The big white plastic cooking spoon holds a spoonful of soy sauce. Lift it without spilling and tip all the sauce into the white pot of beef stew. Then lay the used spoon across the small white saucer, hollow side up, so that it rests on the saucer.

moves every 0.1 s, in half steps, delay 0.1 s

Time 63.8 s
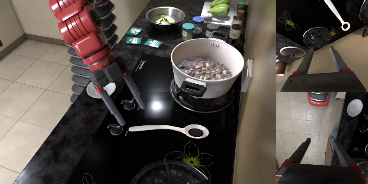C545 R383596403500600500594500466080e362533447 L495617345544583467572489569057e461563418

L549564546489456488496
L539566552489456488500
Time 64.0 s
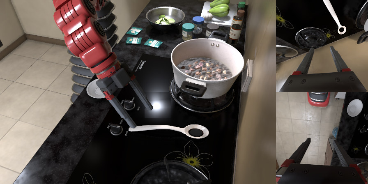C545 R383596403500600500594500466080e362534447 L500623348551581471562489578053e461569418

L530570556489456488497
L521574561489456488500
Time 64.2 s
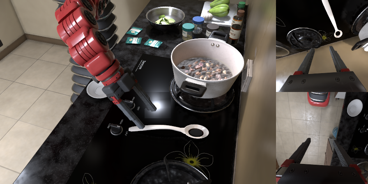C545 R383596403500600500594500466080e362533447 L503629353557578475550491586050e458576419

L515576565487456489500
L502578568487458489500
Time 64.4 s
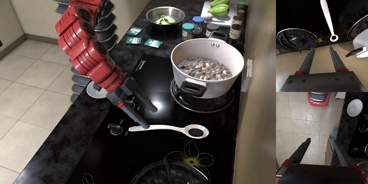C545 R383596403500600500594500466080e362533447 L506636358563576481538492592050e455584420

L493576568486458492496
L489564557489466493500
